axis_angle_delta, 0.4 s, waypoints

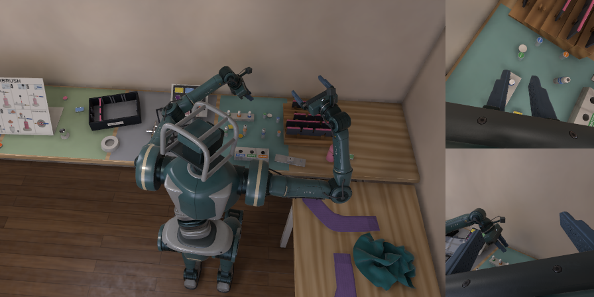R 385 -356 1344, 82 57 -7, 56 -79 24, 110. L 595 -121 1025, 23 -51 -83, -91 -41 0, 28. Base. Camera -693 -210 2424, 56 10 -82, 16 -99 -1

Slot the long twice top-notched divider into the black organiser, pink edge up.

right position: 0.0 0.0 0.0
left position: 0.0 0.0 0.0; rotation: -0.07 -0.85 0.52 0.1
base: -0.8 -6.3 -8.9
